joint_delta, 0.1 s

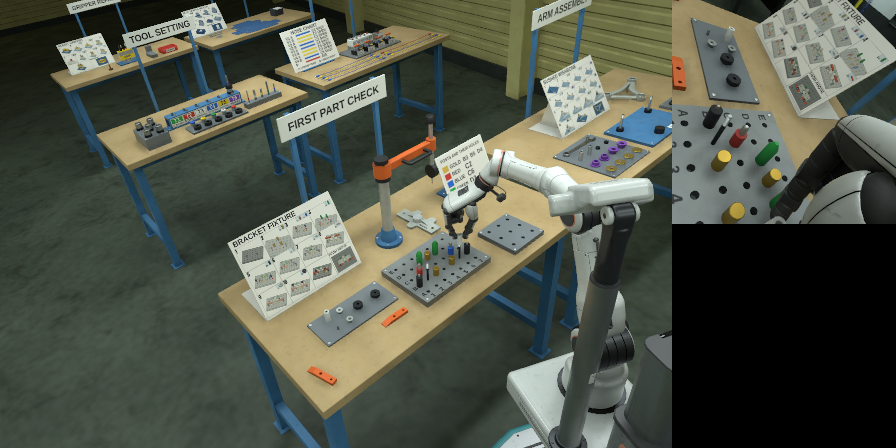R joints 2 17 89 17 77 -106, 637 114 133, 0 0 -100, 37 93 0, 4, tips 22 47 177, 23 80 178, 9 64 89, -14 61 80, -31 59 72. Torso joints 406. Base. Camera -630 732 1211, 81 -13 -57, -25 -96 -14

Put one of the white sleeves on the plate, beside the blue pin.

R500504509508488495496t502516495i503484495m500500500r499500499l501500500
